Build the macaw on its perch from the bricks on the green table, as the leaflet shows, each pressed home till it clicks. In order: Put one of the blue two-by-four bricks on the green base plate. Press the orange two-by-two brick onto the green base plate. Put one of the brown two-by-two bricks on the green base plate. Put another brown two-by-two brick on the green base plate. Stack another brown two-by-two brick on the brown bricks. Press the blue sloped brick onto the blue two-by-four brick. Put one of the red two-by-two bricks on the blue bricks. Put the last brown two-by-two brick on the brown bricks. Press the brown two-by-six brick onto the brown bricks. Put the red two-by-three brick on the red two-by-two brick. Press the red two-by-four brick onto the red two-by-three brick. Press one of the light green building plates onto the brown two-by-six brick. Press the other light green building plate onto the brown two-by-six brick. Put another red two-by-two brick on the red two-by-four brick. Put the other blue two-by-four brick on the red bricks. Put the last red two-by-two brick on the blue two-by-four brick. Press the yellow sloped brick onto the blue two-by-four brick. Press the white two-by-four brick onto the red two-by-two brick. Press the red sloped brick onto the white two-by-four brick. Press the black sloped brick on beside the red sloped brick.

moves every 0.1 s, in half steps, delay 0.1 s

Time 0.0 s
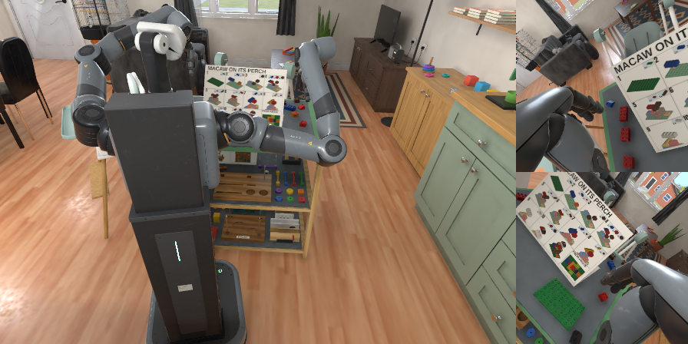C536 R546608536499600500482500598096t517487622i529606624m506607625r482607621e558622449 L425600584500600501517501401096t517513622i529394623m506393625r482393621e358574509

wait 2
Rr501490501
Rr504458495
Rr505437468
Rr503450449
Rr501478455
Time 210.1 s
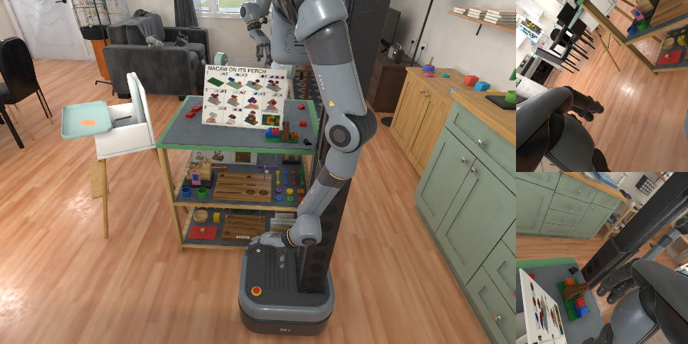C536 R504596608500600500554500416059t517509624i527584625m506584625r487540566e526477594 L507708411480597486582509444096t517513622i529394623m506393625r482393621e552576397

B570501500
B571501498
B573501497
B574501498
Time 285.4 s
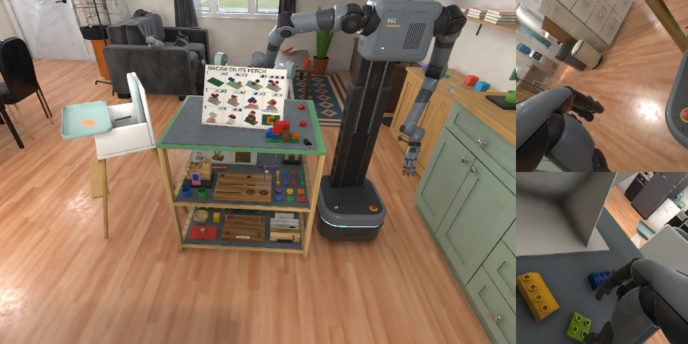C536 R480663675500600500411500455027t517516624i526576625m506544575r487540566e533561628 L724746602514597481553509584096t517513622i529394623m506393625r482393621e737613644

R485502505500484500500
R488500500500490500500
R492500497
hold
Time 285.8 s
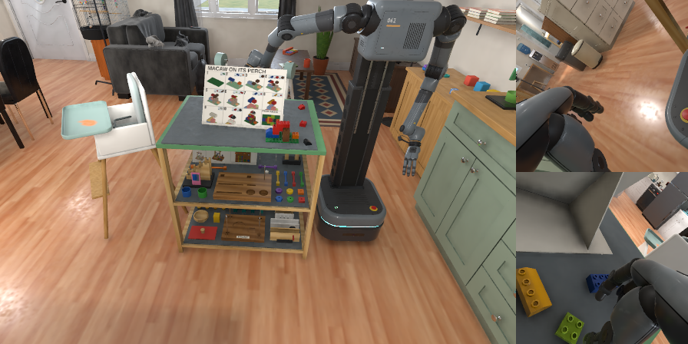C536 R477663676500600500416500445027t517516624i526576625m506544575r487540566e535565631 L724746602514597481553509584096t517513622i529394623m506393625r482393621e737613644

hold
hold
R506500499500504500500e497498493
R511500497500510500500e494494487
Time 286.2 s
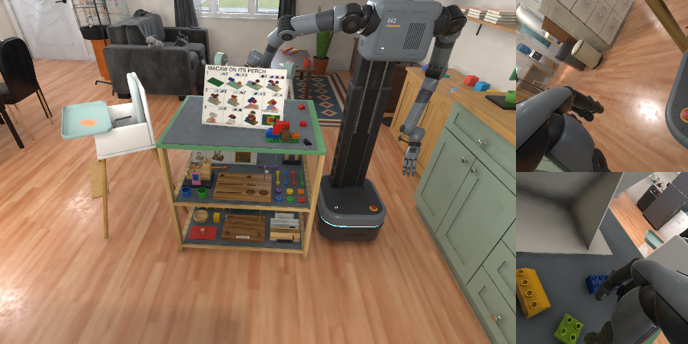C536 R477663676500600500416500445027t517516624i526576625m506544575r487540566e535565632 L724746602514597481553509584096t517513622i529394623m506393625r482393621e737613644

R521498497500518500500e491482480
R528500496500524500500
R527516495500520500500
R518532497500514500500
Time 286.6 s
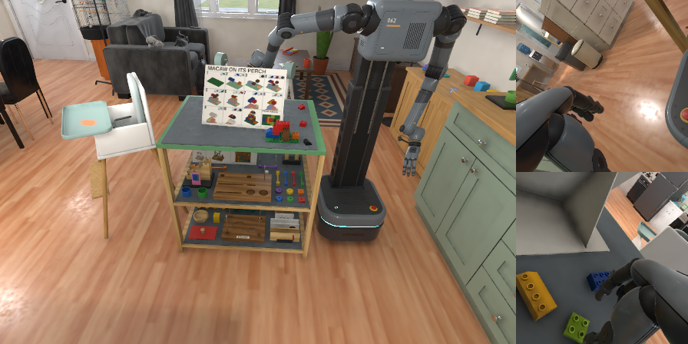C536 R481663675500600500410500456027t517516624i526576625m506544575r487540566e533562628 L724746602514597481553509584096t517513622i529394623m506393625r482393621e737613644

R507538500
R502538501
R499528502
R500516500
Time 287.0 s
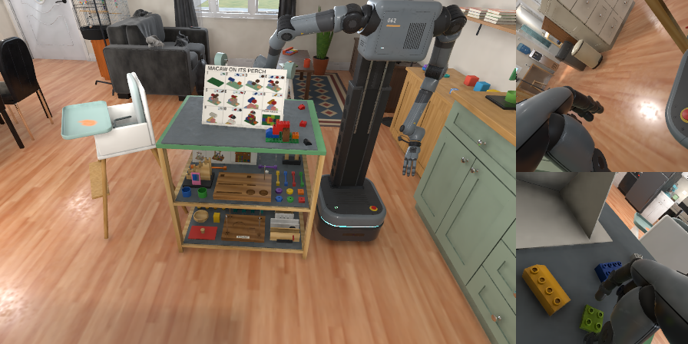C536 R483670675500600500408500462027t517516624i526576625m506544575r487540566e534566628 L724746602514597481553509584096t517513622i529394623m506393625r482393621e737613644

R501506498
hold
hold
hold
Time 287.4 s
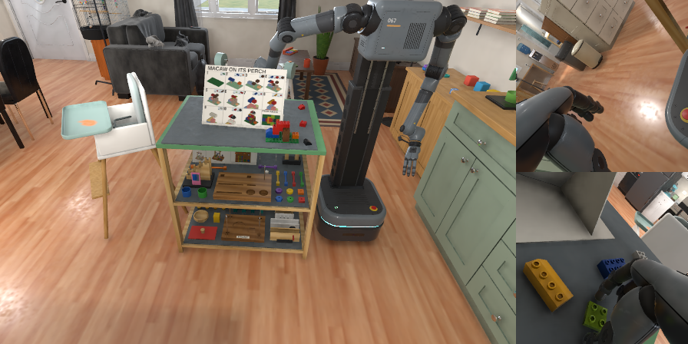C536 R483672675500600500408500462027t517516624i526576625m506544575r487540566e534567629 L724746602514597481553509584096t517513622i529394623m506393625r482393621e737613644

Rt500505500i499494500
hold
hold
Rt500504500i499493499
Rt500504500i499492499
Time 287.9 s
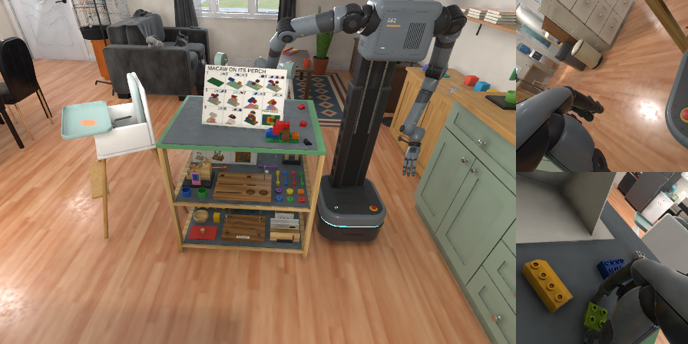C536 R482672675499600500408499462022t517520624i526574626m506544575r487540566e534567628 L724746602514597481553509584096t517513622i529394623m506393625r482393621e737613644

Rt500504500
Rt500504500i499494500
Rt500504500i500495500
Rt500504500i499494500
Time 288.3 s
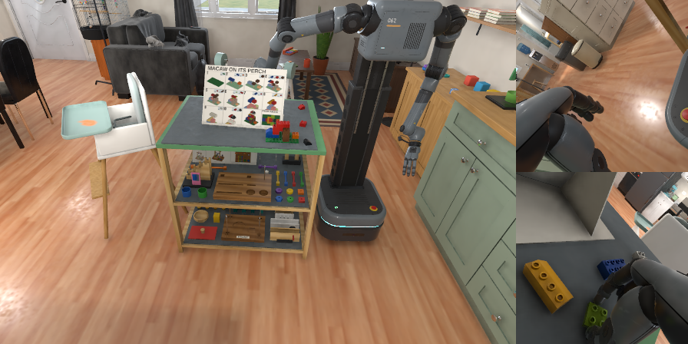C536 R483672675499600500408499462014t517525624i525569626m506544575r487540566e534567628 L724746602514597481553509584096t517513622i529394623m506393625r482393621e737613644

Rt500501500i500496499
Rt500504499i499492498m500500499r500500499
Rt501506498i500491497m500500497r500500497
R499504502t501507498i499491498
R492504505m500500497r500500497
R484504507m500500497r500500497
R471504508m500500497r500500497
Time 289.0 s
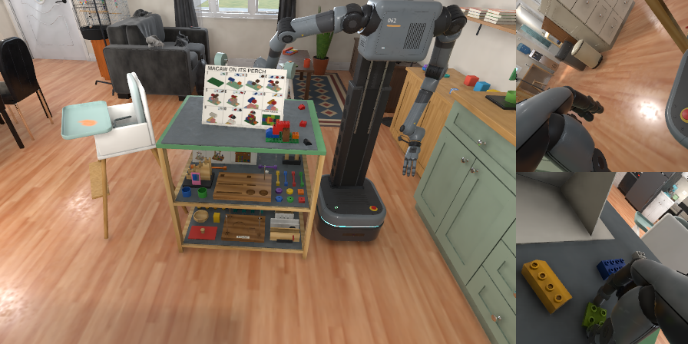C536 R482672675500600500408500462012t517526623i525566625m506544571r487540563e535568629 L725746602514597481553509584096t517513622i529394623m506393625r482393621e737613644

R469504509
R474506507m500500497r500501498
R481508504m500500497r500501498
hold
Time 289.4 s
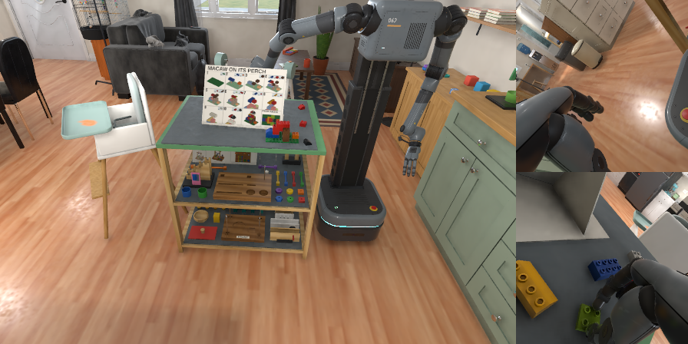C536 R477671677500600500408500462009t518526623i525560624m506544568r487541560e536570631 L725746602514597481553509584096t517513622i529394623m506393625r482393621e737613644

Rt497507499m500501498r500501498
Rr500501499
hold
Rt499504499
Rt501501500i500501500m500499501r500499500
Rt501500500
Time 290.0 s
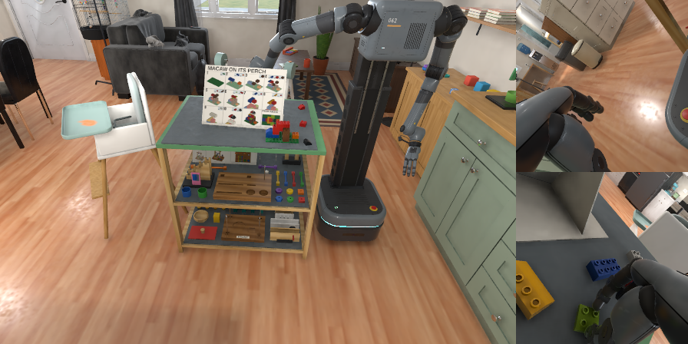C536 R477671677500600500408500462011t518525624i525560624m506545565r487542558e536570632 L725746601514597481553509584096t517513622i529394623m506393625r482393621e737613644

Rt501500500i500502500
Rt499500499i500503500
Rt499499499i500503500
Rt498493500i501511501m500500503r500500504
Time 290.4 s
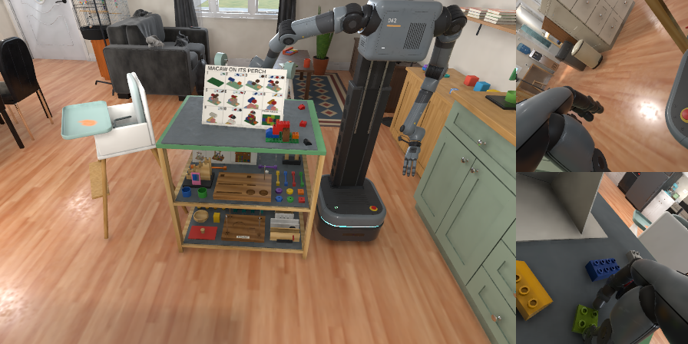C536 R476671677500600500408500462014t520522623i525562624m506544566r487541558e536570632 L725746602514597481553509584096t517513622i529394623m506393625r482393621e737613644

R498506499t497490500i501513501m500500506r500499506
Rt497490501i501511501m500500506r500499506
Rt498494500m500500505r500500504
Rt500501500i501507501m500500503r500500503
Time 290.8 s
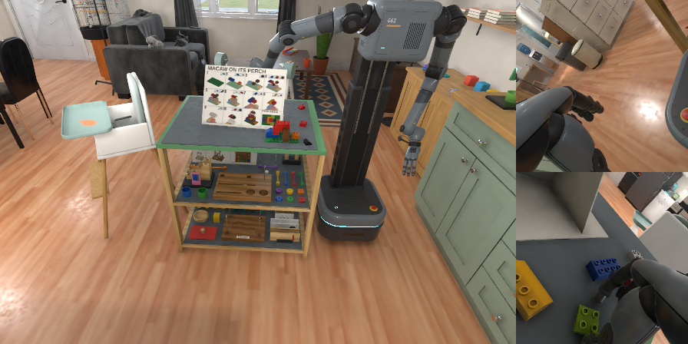C536 R476672677500600500408500461028t517513623i526571624m506544571r487540563e536571632 L724746602514597481553509584096t517513622i529394623m506393625r482393621e737613644

Rt500504500i501507501m500500502
R498498499t500504500i500507500
R498490499t500503500i501507500m500500501
R498474499i500502500
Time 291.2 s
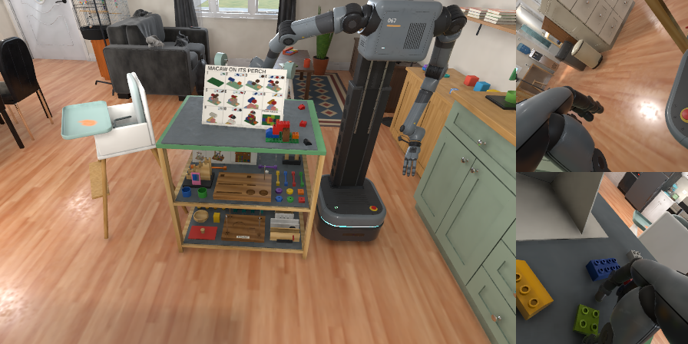C536 R476672677500600500408500461030t517514623i526577625m506543574r487540566e536571632 L724746602514597481553509584096t517513622i529394623m506393625r482393621e737613644

R500456500i500498500e488470481
R501454498500492500500e491470487
R503470495500478500500i500498500e498488503
R502486497500472500500e504504509
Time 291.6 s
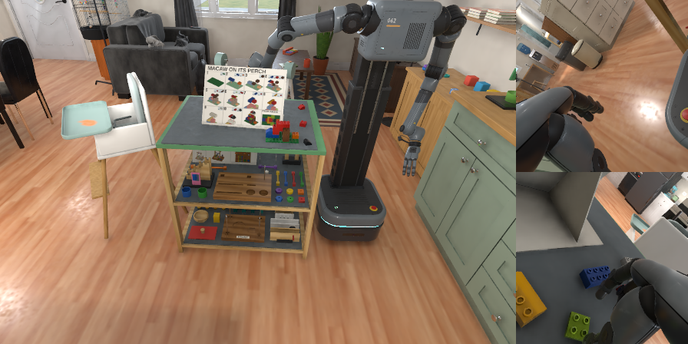C536 R476664676500600500409500459029t517515623i526578625m506543575r487540566e534565629 L724746602514597481553509584096t517513622i529394623m506393625r482393621e737613644

R502496497498478499500
R501500498498486499500
R501500498
hold
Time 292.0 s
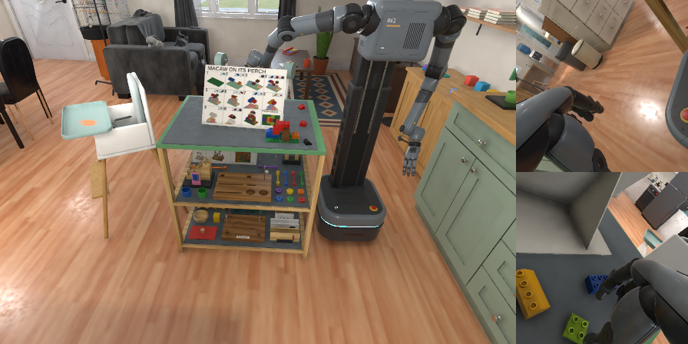C536 R476663676500600500416500445028t517516623i526577625m506543575r487540566e535566631 L724746602514597481553509584096t517513622i529394623m506393625r482393621e737613644

hold
hold
R496496502500498500500t500502500i500498500
R493492503500494500500t500506500i499494500m500500498r500500498
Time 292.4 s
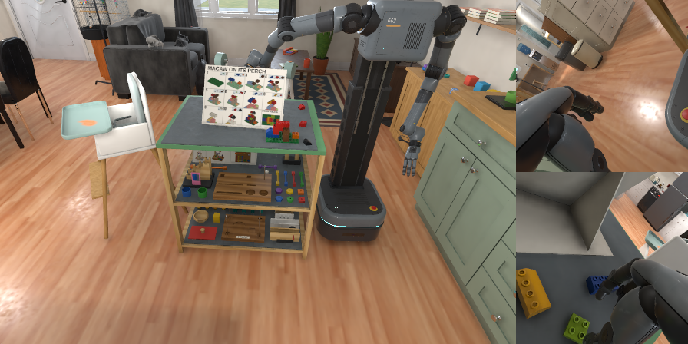C536 R477663676500600500417500445028t517516623i526577625m506543575r487540566e535566631 L724746602514597481553509584096t517513622i529394623m506393625r482393621e737613644

R488496504500490500500t500501500i500498500m500501500r500500501
R488502504500488500500t500499500i500501500m500500501r500500501
R491506504500490500500m500500501
R494504501500494500500
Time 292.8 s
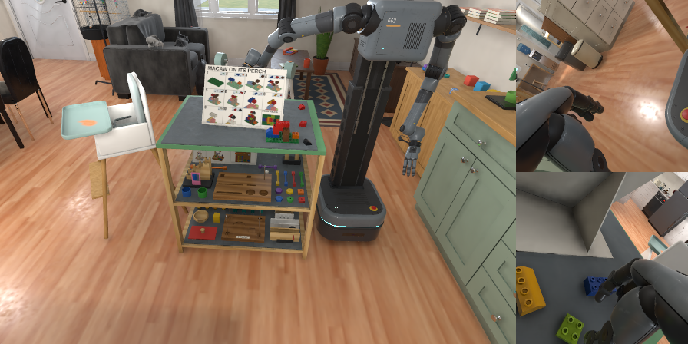C536 R475662676500600500421500439025t517518623i526575625m506544575r487540567e536569634 L724746602514597481553509584096t517513622i529394623m506393625r482393621e737613644

R498504499
R500500500
hold
hold
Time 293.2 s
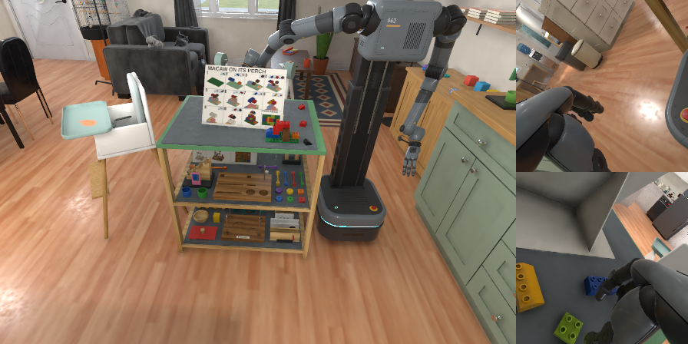C536 R474663676500600500422500437026t517517623i526576625m506544575r487540567e537570635 L724746602514597481553509584096t517513622i529394623m506393625r482393621e737613644

R504500500500504500500
R511500497500510500500
R520500494500518500500
R528502494500524500500
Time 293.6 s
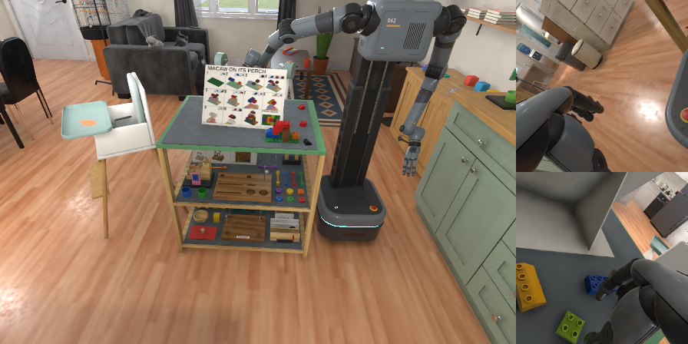C536 R475663677500600500420500440026t517517623i526576625m506544575r487540567e536569634 L724746602514597481553509584096t517513622i529394623m506393625r482393621e737613644

R525516497500522500500
R517532499500514500500
R507538500
R501536498
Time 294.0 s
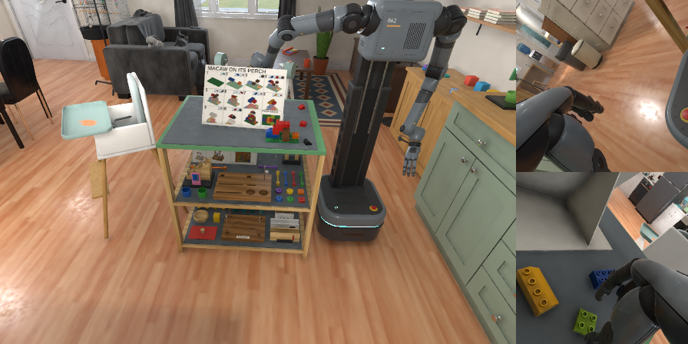C536 R480666676500600500412500452026t517517623i526576625m506544575r487540567e534566630 L724746601514597481553509584096t517513622i529394623m506393625r482393621e737613644

R500526500
R500516500
R500506500
hold
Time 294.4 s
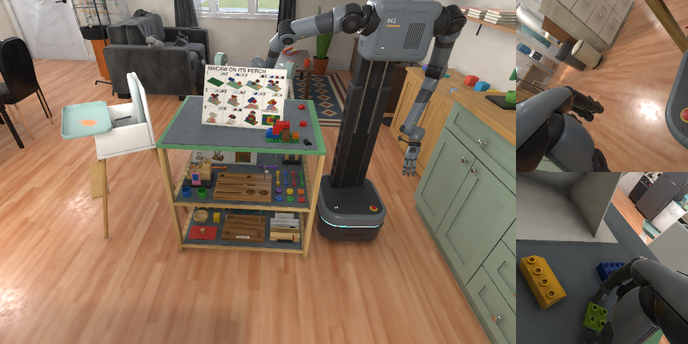C536 R480672676500600499412500453026t517517623i526576625m506544575r487540567e536570632 L724746602514597481553509584096t517513622i529394623m506393625r482393621e737613644

hold
hold
Rt500505500i500496500
hold
Rt500505500i500495500
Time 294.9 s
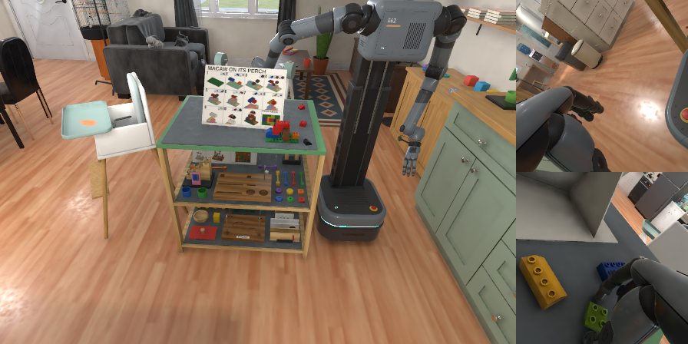C536 R480672676500600499412500453024t517519623i526575625m506544575r487540567e536570632 L724746602514597481553509584096t517513622i529394623m506393625r482393621e737613644

Rt500504500i500495500
Rt500504500i500495500
Ri500494500
Rt500503500i499494500
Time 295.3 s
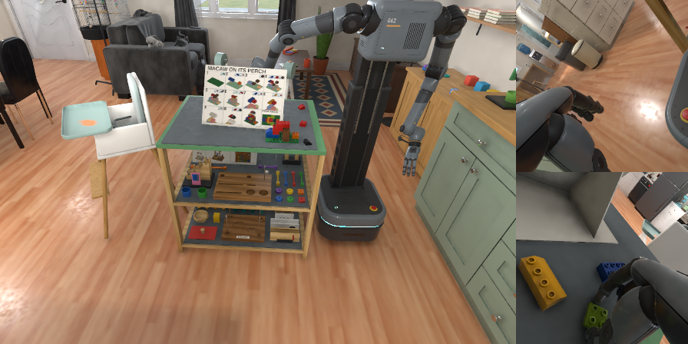C536 R480672675500600499412499453017t517524623i526572625m506544575r487540567e536570632 L724746602514597481553509584096t517513622i529394623m506393625r482393621e737613644

Rt500503500i499493499
Rt500504500i499492499
Rt500501500i500498499
Rt500502499i499495499m500500499r500500499
Rt500505499i499492498m500500497r500500497
R499502502
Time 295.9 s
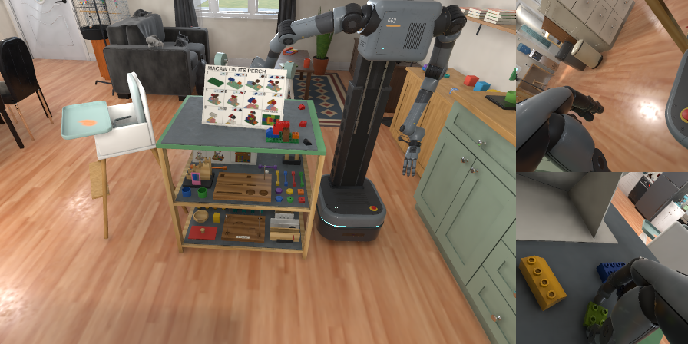C536 R480672675500600499412500453013t517527623i526569625m506544574r487540566e536570632 L724746602514597481553509584096t517513622i529394623m506393625r482393621e737613644

R492502505m500500497r500500497
R481502507t501505499m500500497r500500497
R470502510m500500497r500500497
R469504509502502501500t500505499i500497500m500500497r500500497
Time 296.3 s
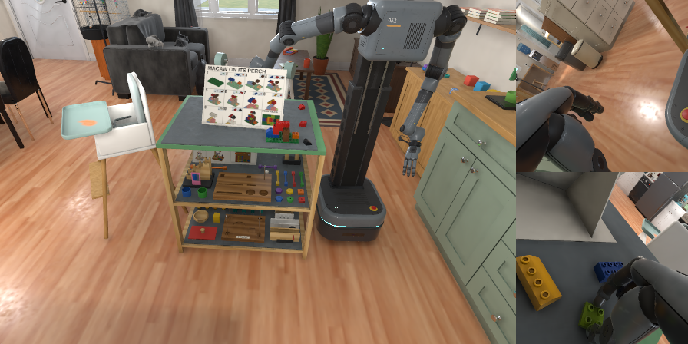C536 R478672676500600500412500453011t517527623i525564624m506544570r487540562e537571633 L725746601514597481553509584096t517513622i529394623m506393625r482393621e737613644

R475506506t500506499i500497500m500500497r500500497
R482506503m500500497r500501498
Ri500497499
Rm500501498r500501499
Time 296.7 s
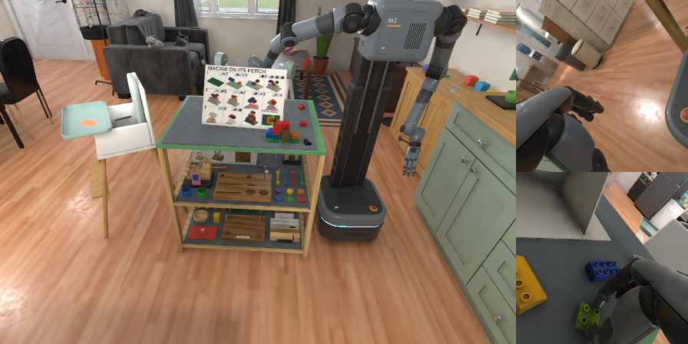C536 R474672677500600500411500453011t518526624i525562624m506544566r487541559e538574635 L725746601514597481553509584096t517513622i529394623m506393625r482393621e737613644

R493506500
hold
Rt499504499i500499500
Rt500501500i500500501m500499501
Rt500499500i500501500
Rt500499500i500502500
Rt499498500i500503500
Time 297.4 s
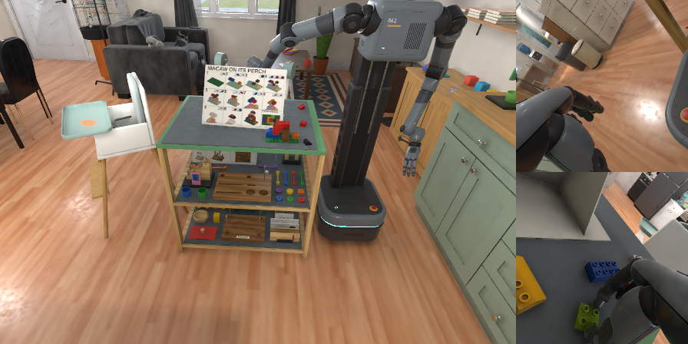C536 R474672677500600500411500453013t519524624i525562624m506544566r487542558e538574635 L725746601514597481553509584096t517513622i529394623m506393625r482393621e737613644

Rt499498500i500504500
Rt499492500i501510501m500500503r500499503
Rt499491500i501511501m500500506r500499505
Rt499491500i501511501m500500506r500499506
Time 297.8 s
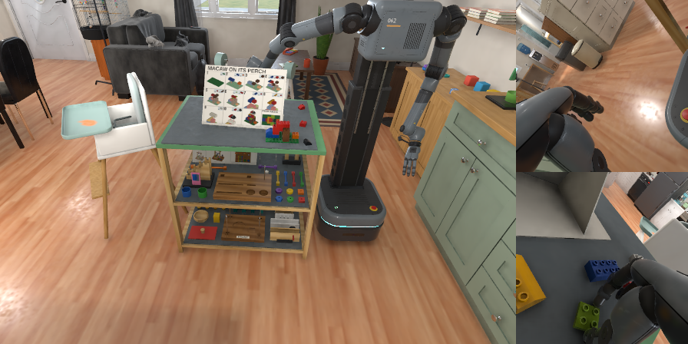C536 R474672678500600500411500453019t518520624i525567624m506544567r487541559e538574635 L724746602514597481553509584096t517513622i529394623m506393625r482393621e737613644

R497502498t499498500i501511501m500500505r500500505
Rt500501500i501510500m500500503
Rt500503500i501510500m500500502r500500502
R497498498
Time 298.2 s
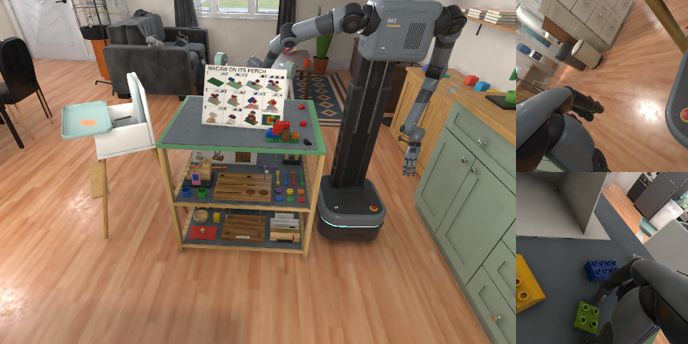C536 R474672678500600500412500453029t517514624i526575625m506544574r487540565e538574636 L725746602514597481553509584096t517513622i529394623m506393625r482393621e737613644

R497488498m500500501
R497474498i500500501e490484486
R498456499i500496500e485472479
R502456497500492500500i500495500e487472487
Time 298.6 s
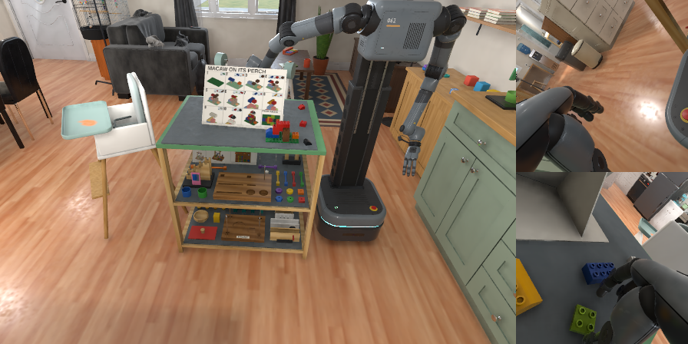C536 R473670678500600500412500453031t517515624i527583625m506544575r487540566e537572634 L724746602514597481553509584096t517513622i529394623m506393625r482393621e737613644

R503470495498476499500
R504486498498472499500i500498500
R501496498500478500500
R501500498500486500500 L500500500
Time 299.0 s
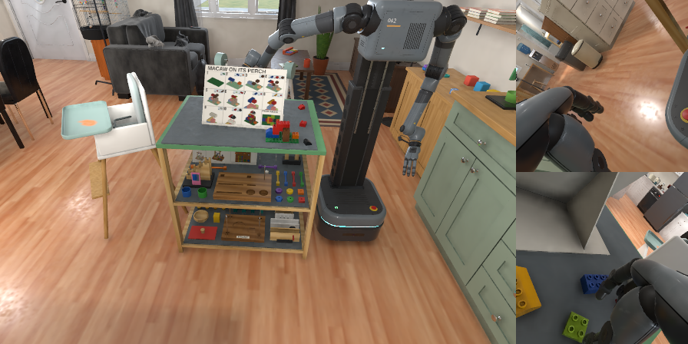C536 R474663677500600500418500442029t517515624i526578625m506544575r487540566e536569634 L724746601514597481553509584096t517513622i529394623m506393625r482393621e737613644

hold
hold
R501500498
hold
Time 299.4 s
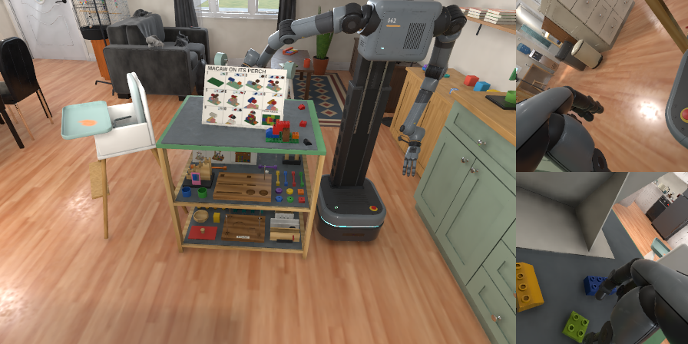C536 R474663676500600500422500437028t517515624i526577625m506544575r487540566e537570635 L724746601514597481553509584096t517513622i529394623m506393625r482393621e737613644

hold
R504496500t500503500i500497500
R513490499500498500500t500507499i499493499m500500497r500500498
R527490498500496500500t500501500i500499500m500501500r500500501
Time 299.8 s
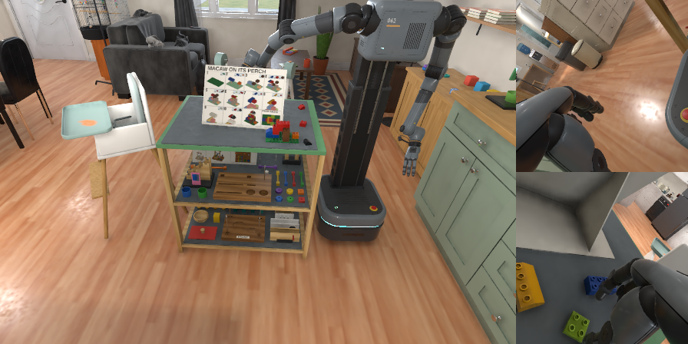C536 R474663676500600500422500437028t517516624i526577625m506544575r487540566e537570635 L724746601514597481553509584096t517513622i529394623m506393625r482393621e737613644

R539496498500494500500t500498500i500502500m500500501r500500501
R540500499498494499500
R535504501499494497500
R524508499
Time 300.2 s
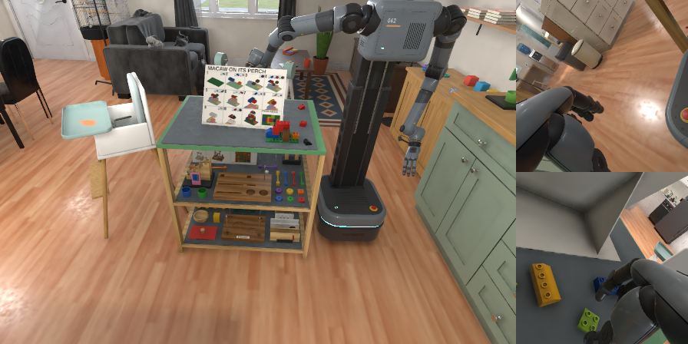C536 R481661676500600500424500435026t517517624i526576625m506544575r487540567e535566632 L724746601514597481553509584096t517513622i529394623m506393625r482393621e737613644

R514508497500498500500
hold
R501502498
hold
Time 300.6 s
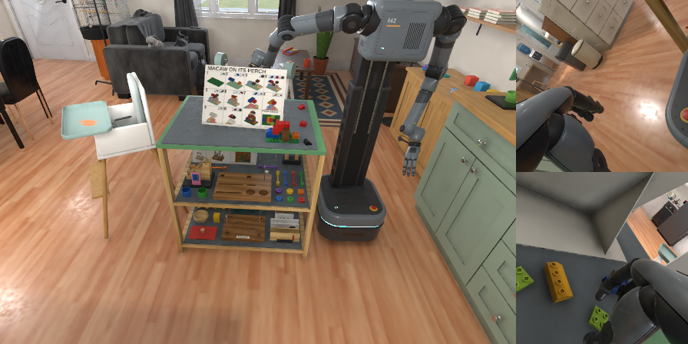C536 R485663676500600500426500433027t517516624i526576625m506544575r487540567e535565632 L724746601514597481553509584096t517513622i529394623m506393625r482393621e737613644

hold
R494500501500504500500
R487498501500510500500
R476498501500518500500
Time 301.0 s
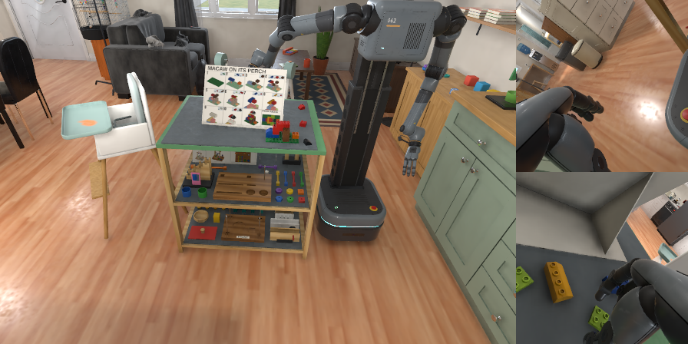C536 R484663676500600500425500434027t517516624i526576625m506544575r487540567e535565632 L724746601514597481553509584096t517513622i529394623m506393625r482393621e737613644

R466500502500524500500
R470514502500522500500
R480528502500516500500
R492536502
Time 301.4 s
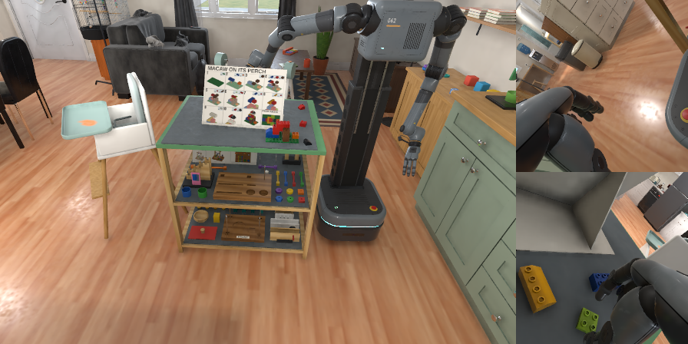C536 R478664676500600500416500446027t517516624i526576625m506544575r487540567e535566632 L724746601514597481553509584096t517513622i529394623m506393625r482393621e737613644

R497536501502502501500e511534505
R500528500
R501516498
R500506500
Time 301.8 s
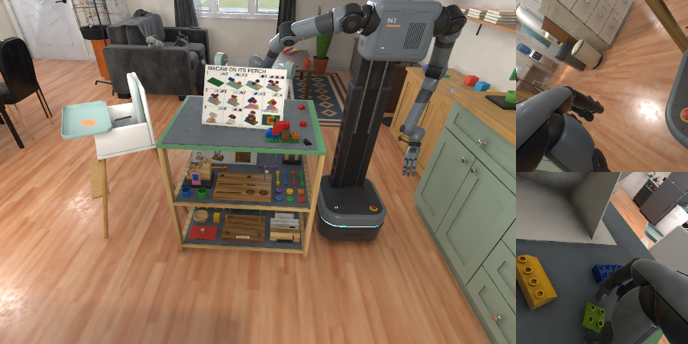C536 R477671676500600500414500449027t517516624i526576625m506544575r487540567e537573633 L724746602514597481553509584096t517513622i529394623m506393625r482393621e737613644

R500502500
hold
hold
Rt500503500i500498500
Rt500506500i500495500
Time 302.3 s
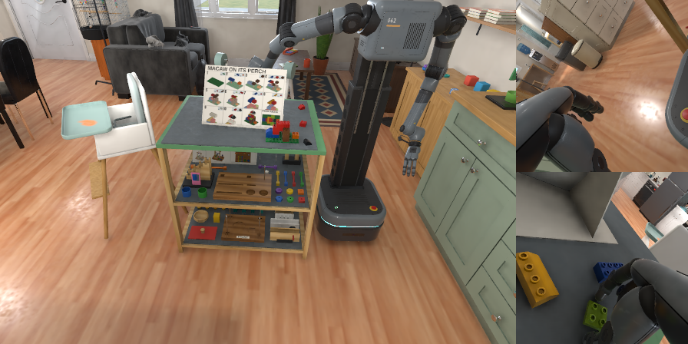C536 R477672677500600500414500449027t517517624i526576625m506544575r487540567e537573634 L724746601514597481553509584096t517513622i529394623m506393625r482393621e737613644

hold
Rt500505500i500496500
Rt500504500i500496500
Rt500504500i500496500
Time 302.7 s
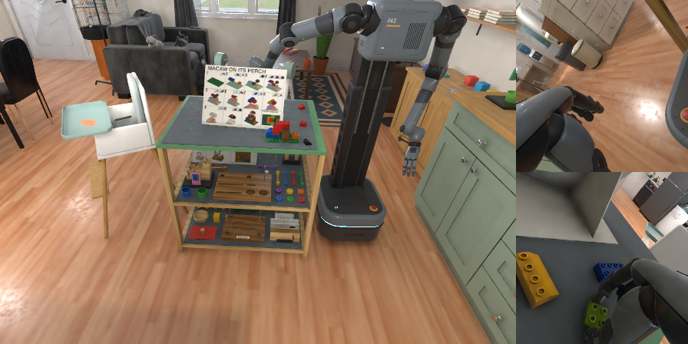C536 R477672676500600500414500449018t517523624i526571625m506544575r487540567e537573634 L724746601514597481553509584096t517513622i529394623m506393625r482393621e737613644

Rt500504500i500496500
Rt500505500i500495500
Rt500503499i500498499m500500499r500500499
Rt501506498i500494498m500500497r500500497
hold
R507502500t501506499i500494499m500500497r500500497
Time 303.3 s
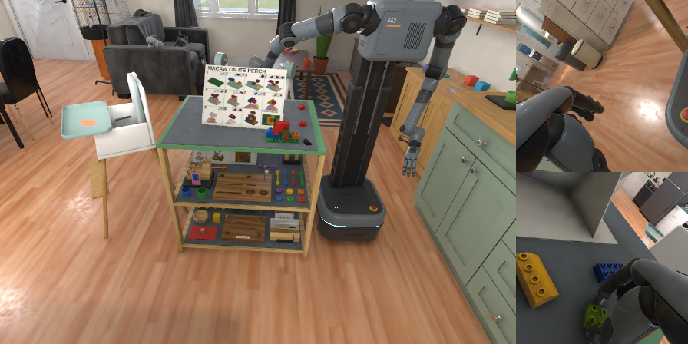C536 R477672676500600500414500449012t517527623i525567624m506544574r487540566e537573634 L724746601514597481553509584096t517513622i529394623m506393625r482393621e737613644

R516502501t500505499m500500497r500500497
R525502502m500500497r500500497
R532502501m500500497r500500497
R529504502i500494499m500500497r500500497
